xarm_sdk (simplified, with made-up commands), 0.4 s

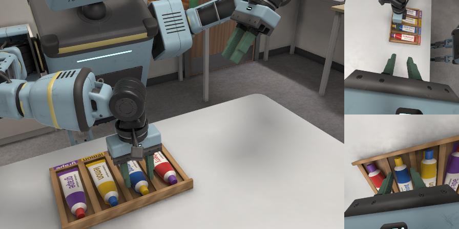R 555 -51 41, 0 0 -100, 0 -100 0, 46. L 521 218 276, 0 -58 -81, -99 9 -6, 31. Base. Camera 1117 -204 553, -78 35 -51, 43 90 -5
right.set_servo_cartesian([554.9, -50.8, 40.6, 179.9, -0.1, -0.2])
right.set_gripper_position(356)
left.set_servo_cartesian([521.4, 217.6, 275.6, -175.6, -35.4, -98.0])
left.set_gripper_position(237)
base.move(0.0, 0.0, 0.0)

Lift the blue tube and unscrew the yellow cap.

right.set_servo_cartesian([554.9, -50.8, 30.6, 179.9, -0.2, -0.1])
left.set_servo_cartesian([520.7, 218.3, 275.6, -165.0, -32.6, -116.9])
